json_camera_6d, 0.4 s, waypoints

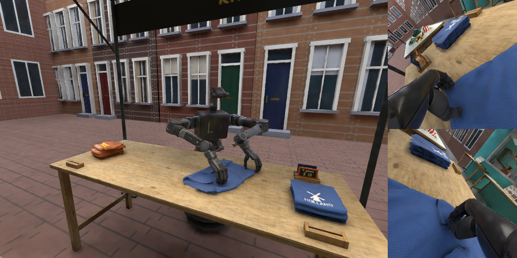R 165 303 1022, 11 98 14, 51 6 -86, 0, tips 15 45 122, 21 58 126, 4 57 125, -12 53 122, -28 55 109. L 386 271 1190, -3 99 15, -72 -12 68, 57, tips 15 -11 124, 21 -82 125, 4 -83 125, -13 -84 122, -28 -86 109. Base. Camera 545, 0 -98 -22
{"right": {"position": [0.165, 0.303, 1.022], "rotation": [0.853, -0.168, 0.494, 0.509, 0.059, -0.859], "gripper": 0.000, "thumb": [0.015, 0.045, 0.122], "index": [0.021, 0.058, 0.126], "middle": [0.004, 0.057, 0.125], "ring": [-0.012, 0.053, 0.122], "little": [-0.028, 0.055, 0.109]}, "left": {"position": [0.386, 0.271, 1.190], "rotation": [-0.689, 0.090, -0.719, -0.724, -0.125, 0.678], "gripper": 0.057, "thumb": [0.015, -0.011, 0.124], "index": [0.021, -0.082, 0.125], "middle": [0.004, -0.083, 0.125], "ring": [-0.013, -0.084, 0.122], "little": [-0.028, -0.086, 0.109]}, "base": [0.000, 0.000, 0.000]}

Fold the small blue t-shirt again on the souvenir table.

{"right": {"position": [0.165, 0.304, 1.022], "rotation": [0.853, -0.168, 0.494, 0.509, 0.060, -0.859], "gripper": 0.000, "thumb": [0.017, 0.056, 0.117], "index": [0.020, 0.047, 0.122], "middle": [0.004, 0.052, 0.123], "ring": [-0.012, 0.052, 0.122], "little": [-0.028, 0.054, 0.109]}, "left": {"position": [0.386, 0.276, 1.192], "rotation": [-0.689, 0.094, -0.719, -0.724, -0.125, 0.678], "gripper": 0.056, "thumb": [0.015, -0.011, 0.124], "index": [0.021, -0.083, 0.125], "middle": [0.004, -0.083, 0.125], "ring": [-0.013, -0.083, 0.122], "little": [-0.028, -0.086, 0.109]}, "base": [0.000, 0.000, 0.000]}
